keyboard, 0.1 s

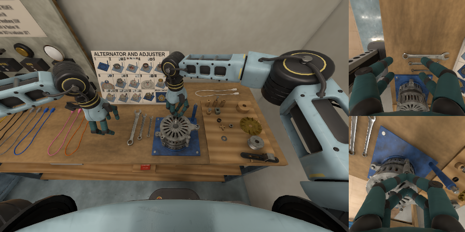R 17 445 340, 8 99 -14, 87 0 49, 0, tips 19 -6 129, 19 6 129, -19 6 130, -19 -5 130. L -258 415 253, 0 100 1, 1 -1 100, 55, tips 19 35 132, 19 -36 131, -19 -35 131, -19 35 131. Base. Head 0 54. Camera 578, 0 81 58, 100 0 0

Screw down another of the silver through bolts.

R> a4 e12 index 0 -1 -1 middle 0 -1 -1 ring 0 2 -1 L> x1
